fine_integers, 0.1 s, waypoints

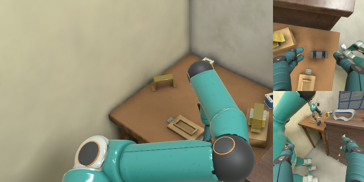R 365 -101 216, 5 89 -45, 97 -14 -18, 126, tips 0 -75 146, 12 74 147, -12 74 147. L 416 374 92, 24 -20 -95, -65 -76 0, 80, tips 0 49 146, 12 -48 147, -12 -48 147. Base. Camera 239 -332 945, -5 75 -66, 99 -2 -10
36534,-10064,21586,-17013,-13224,-8704,12610,0,-7488,14559,1152,7361,14675,-1151,7361,14675,41591,37408,9225,28118,-10388,4523,8009,0,4928,14559,1151,-4791,14695,-1152,-4791,14695,0,0,0

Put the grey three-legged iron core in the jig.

36540,-10061,21586,-17013,-13224,-8705,12610,0,-7487,14559,1151,7360,14675,-1152,7360,14675,40480,37836,5439,28142,-10376,4576,8066,0,4996,14535,1151,-4830,14694,-1152,-4830,14694,18,79,-2
